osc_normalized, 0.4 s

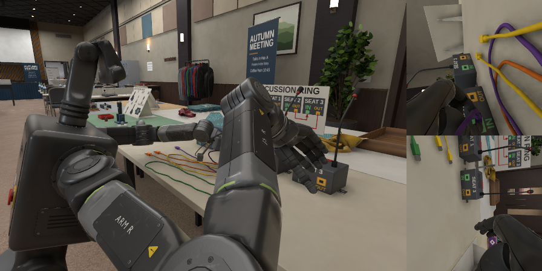R 469 -438 165, 30 -59 -75, 89 46 0, 96, tips 15 -12 123, 21 106 124, 4 106 125, -13 107 122, -28 104 102. L 701 -64 44, 81 -4 -59, -1 100 -9, 3, tips 12 -34 124, 16 -59 126, 6 -45 63, -10 -43 56, -22 -42 51. Base. Camera 15 -660 365, 58 77 -24, 80 -60 0

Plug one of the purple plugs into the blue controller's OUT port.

[0.000, 0.000, 0.000, 0.000, 0.000, 0.000, -1.00, 0.000, 0.000, 0.000, 0.000, 0.000, 0.000, 0.000, 0.000, 0.000, 0.000, 0.000, 0.000, 0.000, 0.000, 0.000, 0.002, -0.002, -0.010, -0.088, -0.063, -0.048, 1.00, 0.000, 0.000, 0.000, 0.000, 0.000, 0.000, 0.000, 0.000, 0.000, 0.000, 0.000, 0.000, 0.000, 0.000, 0.000, 0.000, 0.000, 0.000]
